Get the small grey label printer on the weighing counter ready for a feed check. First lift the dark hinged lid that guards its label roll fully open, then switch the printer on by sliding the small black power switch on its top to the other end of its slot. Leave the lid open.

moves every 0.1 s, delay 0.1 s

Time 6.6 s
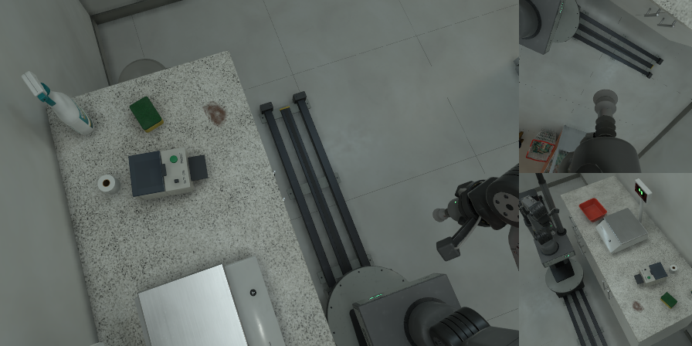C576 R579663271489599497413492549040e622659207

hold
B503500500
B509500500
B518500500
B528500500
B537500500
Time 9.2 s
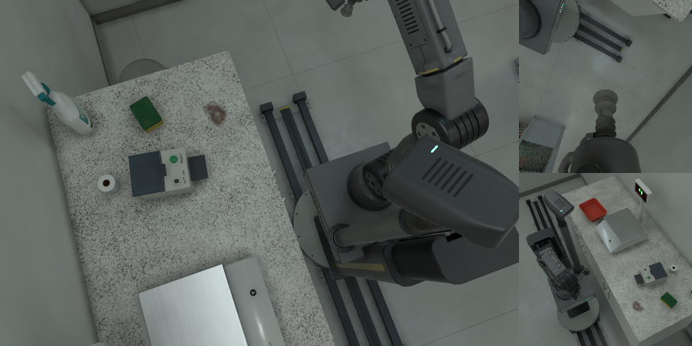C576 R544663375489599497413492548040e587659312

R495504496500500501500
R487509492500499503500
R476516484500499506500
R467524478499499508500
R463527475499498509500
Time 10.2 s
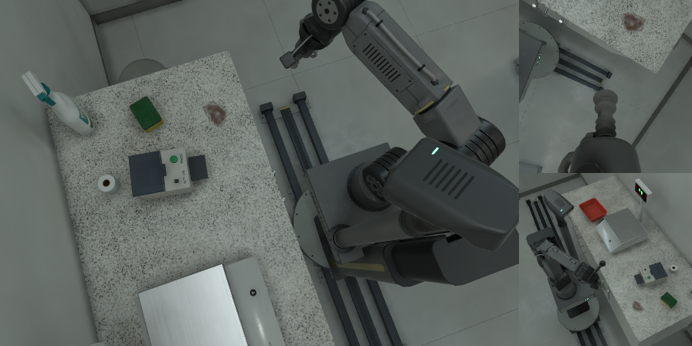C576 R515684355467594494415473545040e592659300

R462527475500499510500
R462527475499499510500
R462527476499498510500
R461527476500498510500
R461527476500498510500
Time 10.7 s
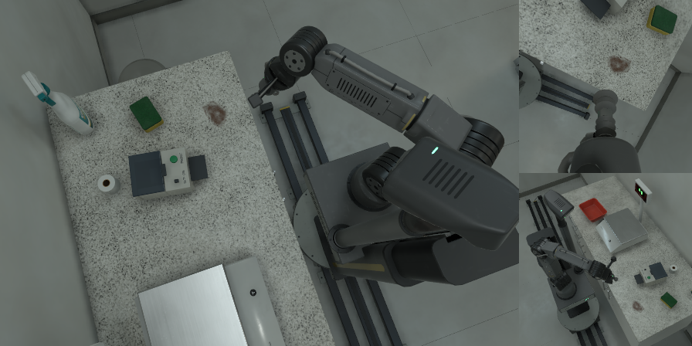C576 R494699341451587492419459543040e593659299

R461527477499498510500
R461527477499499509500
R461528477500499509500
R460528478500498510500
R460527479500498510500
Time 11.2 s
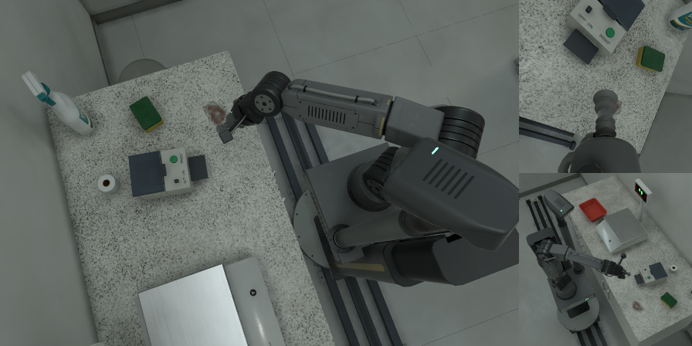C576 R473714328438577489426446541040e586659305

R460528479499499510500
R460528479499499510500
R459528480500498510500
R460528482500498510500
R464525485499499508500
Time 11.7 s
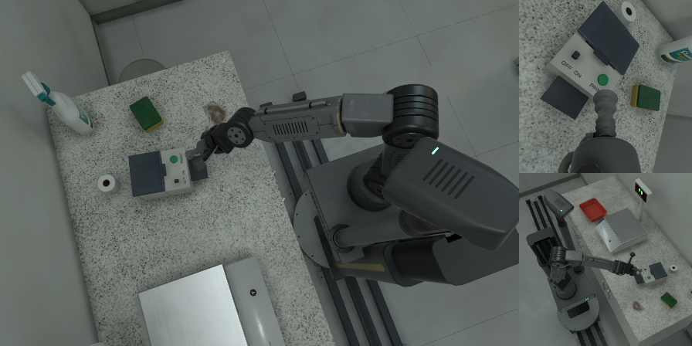C576 R453728317427566486435436540040e570662317

R470521489500499507500
R478514493500499506500
R486508498
hold
R498501499
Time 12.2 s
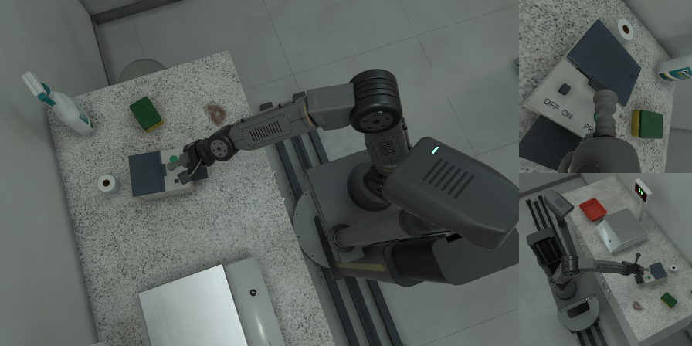C576 R439738312420558484441429539040e556668327

R499500501500500501500
hold
hold
R500508500
R499516501
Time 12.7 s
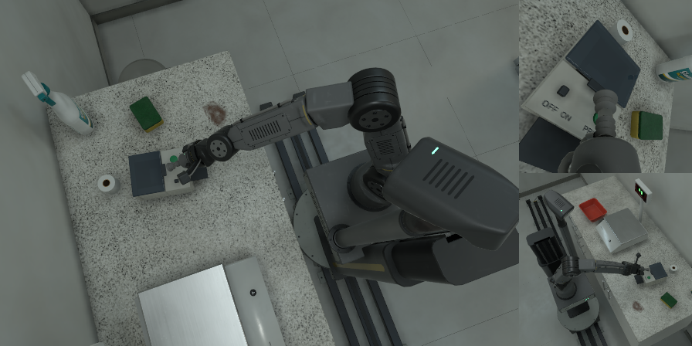C576 R439739312419557484442429539040e555669328

R496519503
R495518501
R492514501500500501500
R490509500
R490505499
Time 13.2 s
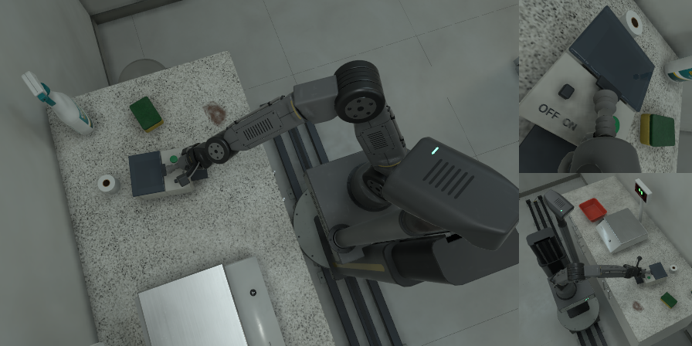C576 R436748313419557484442429540040e550674336

R491503498
R492501498
R494499499
R496499499
R497498499
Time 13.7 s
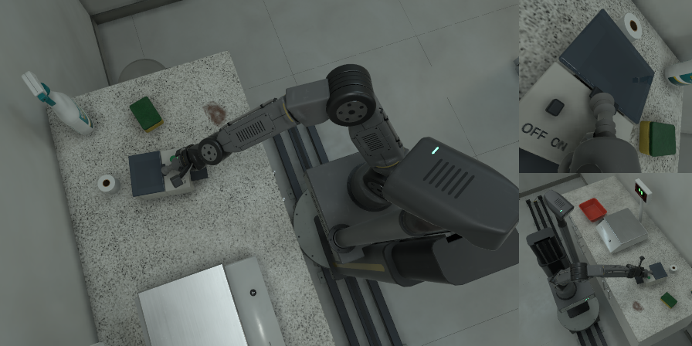C576 R432749312419557484442428539040e546676335

R498496499
R498494499
R497492499
R496488499
R495483499
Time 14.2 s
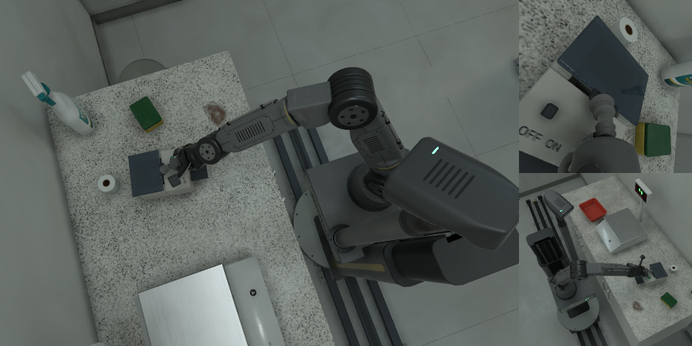C576 R431745312419557484442428539040e546675332

R492479498500501501500
R489477497
R485476497500500501500
R481477496
R477479496499500501500
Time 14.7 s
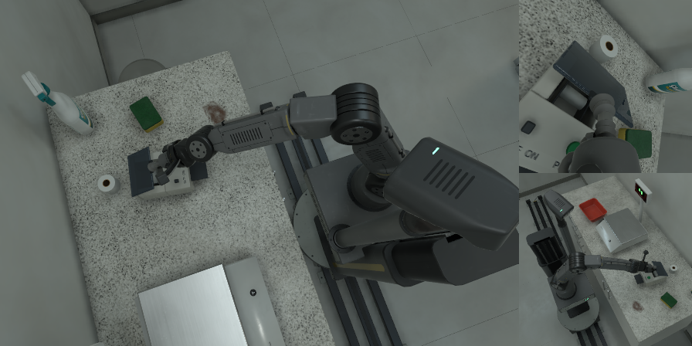C576 R426733310418555484443428540040e547672322

R473482495499500502500
R471486495500500502500
R471492495500500502500
R472497495500500502500
R474500496500500502500
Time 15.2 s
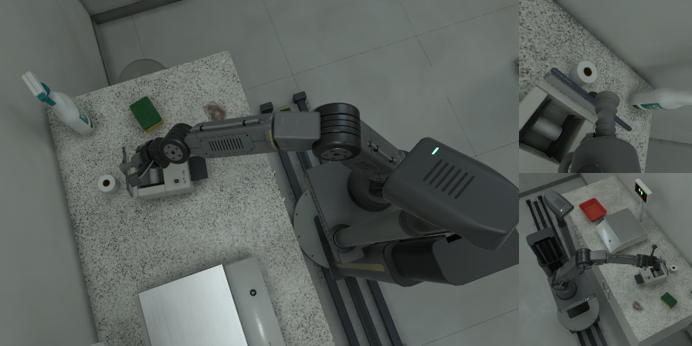C576 R411725308417553484445426540040e538677314

R477502496500500502500
R481503497
R485504497499500501500
R489504498
R493503499500500501500
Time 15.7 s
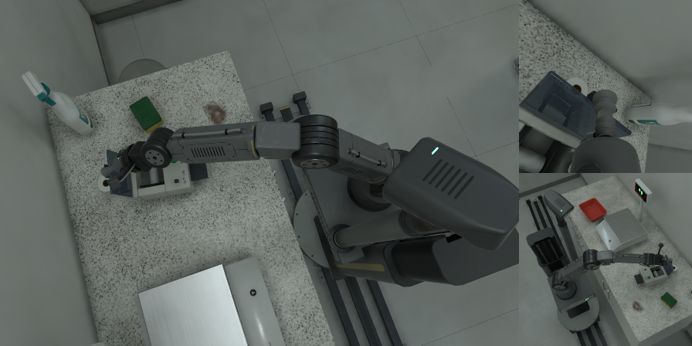C576 R400727306416551483447426541040e528685312

R497501499
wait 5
R499500500
R499500501
hold
hold
hold
R503498501
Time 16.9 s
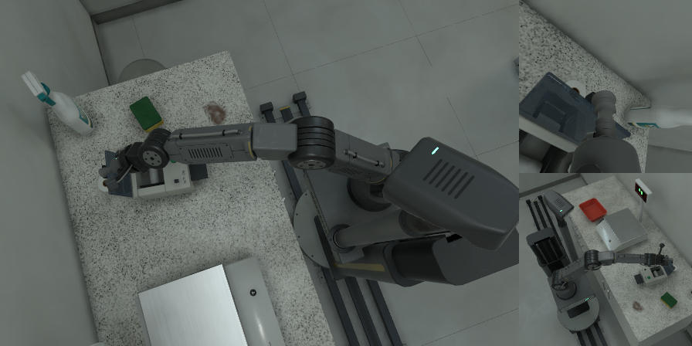C576 R399727305415551483447425540040e527687312

R507495501
R514494500
R523497498500500499500
R534503495500500498500
R543509492500500497500
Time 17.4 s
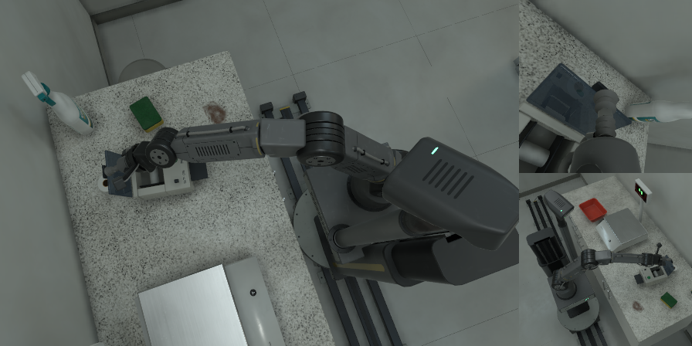C576 R405725306416551484447425540040e532681313

R546514491501500497500
R545518490501500497500
R543523490500500497500
R541527491500500497500
R534528493501500497500
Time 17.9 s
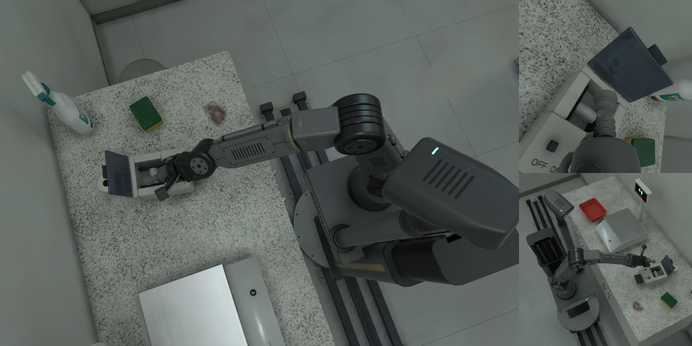C576 R429734301418555484444427540040e549670317

R525527494501500497500
R515522497
R507514499
R503507500
hold
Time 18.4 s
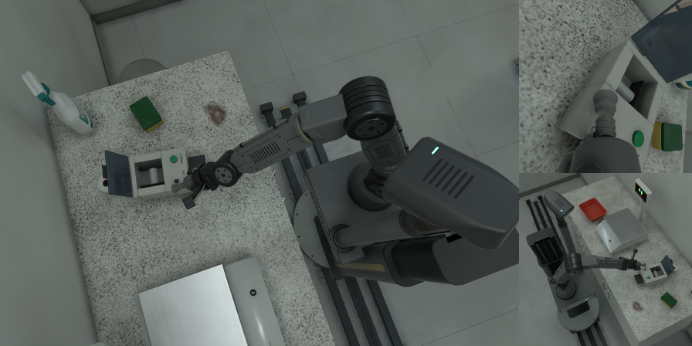C576 R441746298420558485442429539040e552670325

hold
hold
R500502501
R501505502
R500505503
R499504505
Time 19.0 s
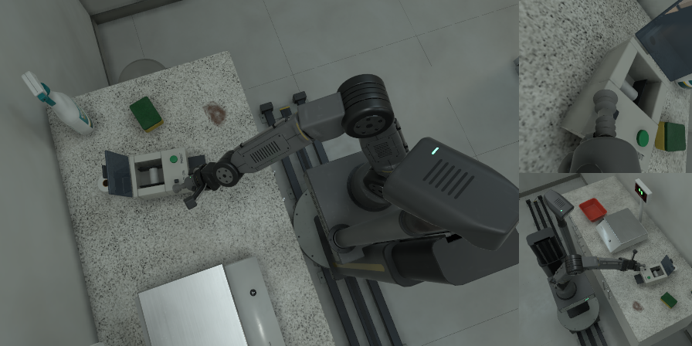C576 R442748299420558485441429539040e551670326

R499502507
R499501509
R498500509
R498500509
R498500508
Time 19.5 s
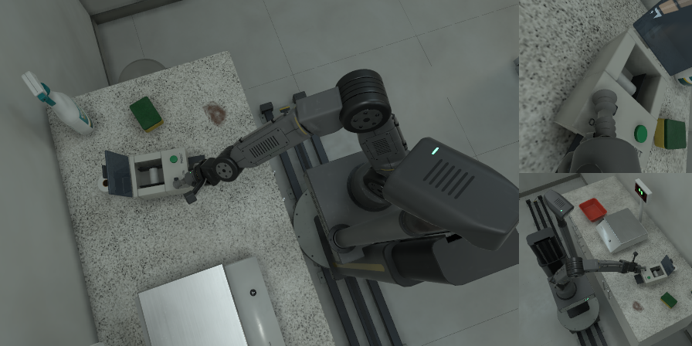C576 R441749302420558485441429539040e551671329

R499500507
R499500505
hold
R499501502
hold
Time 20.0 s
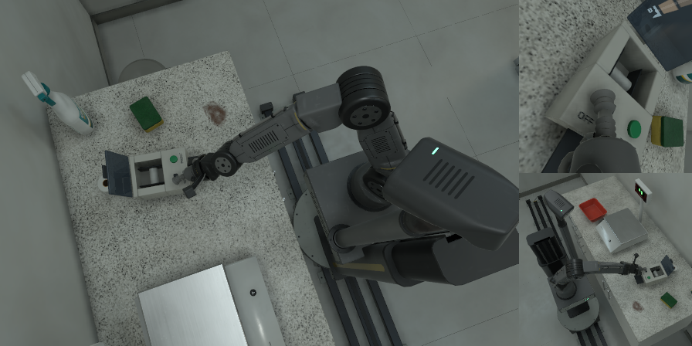C576 R441749305420558485441429539040e551672331

hold
R501498498
R503494494
R509486491500500499500
R515479492
R523470498
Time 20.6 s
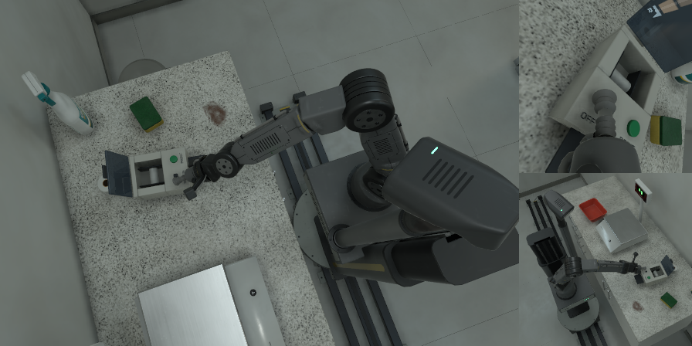C576 R442746304420558485441429539040e554670328

R530464506500500499500
R534463510500500498500
R533467511
R525477509
R515487505
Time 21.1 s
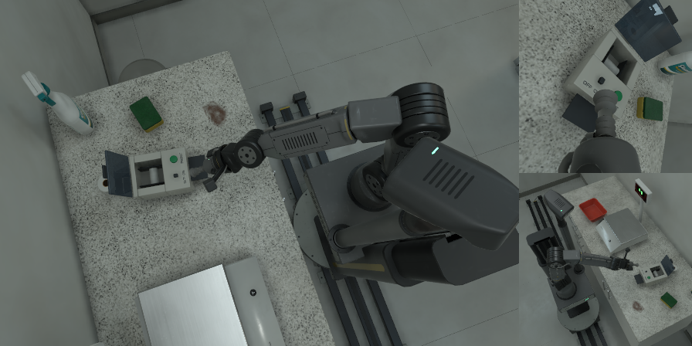C576 R458727307421560485440430540040e576660315

R506494502
hold
hold
hold
hold
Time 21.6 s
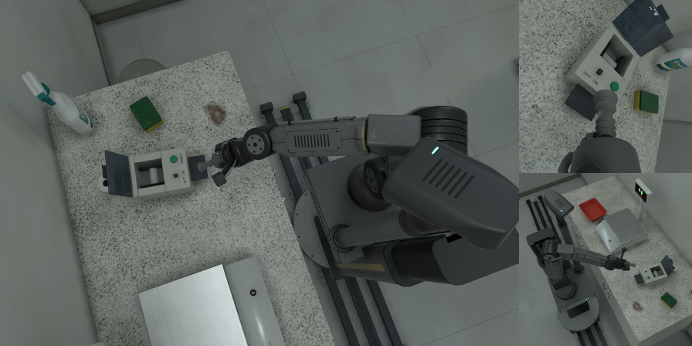C576 R462724308421560485440431539040e581659306

hold
hold
hold
hold
hold
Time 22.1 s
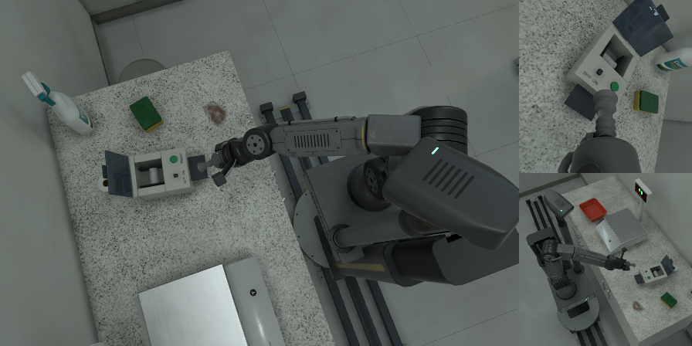C576 R462724308421560485440431539040e581659306

hold
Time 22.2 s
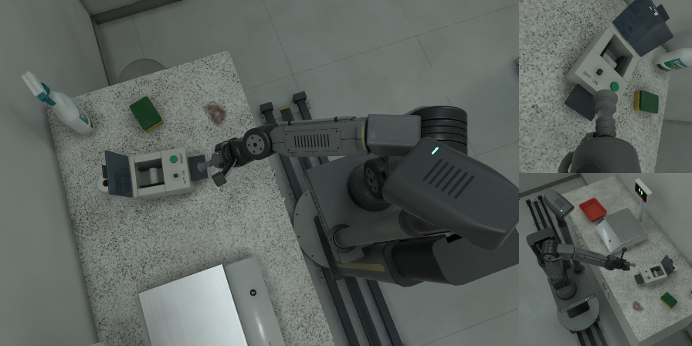C576 R462724308421560485440431539040e581659306

hold
hold
hold
hold
hold
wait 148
done
